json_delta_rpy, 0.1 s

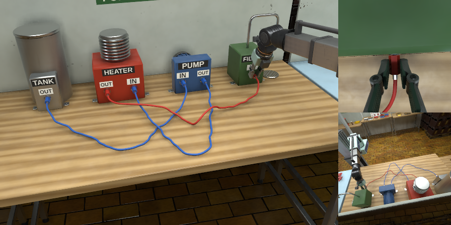R 196 -741 66, 0 -44 -90, -100 -1 0, 18. Base. Camera 804 460 684, -16 -83 -53, -98 20 -2

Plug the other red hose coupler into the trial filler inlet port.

{"arm": {"position": {"x": -0.1, "y": -1.3, "z": 0.1}, "grip": 0.00}}
